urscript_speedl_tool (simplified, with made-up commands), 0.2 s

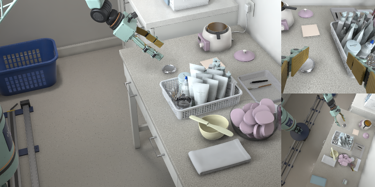R 9 1156 1830, 75 66 -4, -4 -1 -100, 105. Camera 2098, -4 61 79, 100 7 0

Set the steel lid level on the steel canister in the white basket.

speedl(in_tool([-0.125, -0.156, 0.122, 0.10, 0.00, -0.09]), a=5)
rq_move(103)
